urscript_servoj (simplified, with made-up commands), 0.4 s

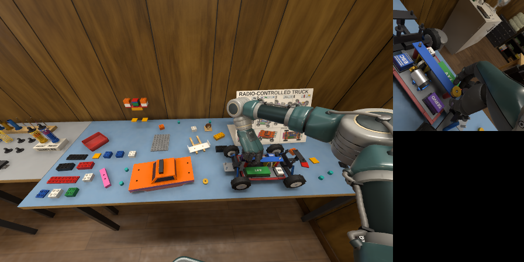R joints 99 23 -112 77 112 -112 -166, 513 -133 930, -3 -2 -100, -79 -61 3, 29, tips 15 24 125, 24 69 125, 6 69 125, -10 40 66, -21 39 59. Torso joints 665. Base. Camera 136 14 1393, 72 16 -68, 21 -98 0
servoj([1.7247, 0.3979, -1.9527, 1.3447, 1.9464, -1.9518, -2.8953])
rq_move(178)
set_thumb([0.015, 0.024, 0.125])
set_index([0.024, 0.069, 0.125])
set_middle([0.006, 0.069, 0.125])
set_ring([-0.010, 0.040, 0.066])
set_little([-0.021, 0.039, 0.059])
set_torso([0.665])
set_base([0.000, 0.000, 0.0000])

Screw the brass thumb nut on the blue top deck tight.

servoj([1.7231, 0.3997, -1.9497, 1.3393, 1.9546, -1.9529, -2.8829])
rq_move(215)
set_thumb([0.015, 0.034, 0.125])
set_index([0.024, 0.063, 0.125])
set_middle([0.007, 0.061, 0.125])
set_ring([-0.010, 0.040, 0.065])
set_base([0.000, 0.000, 0.0001])
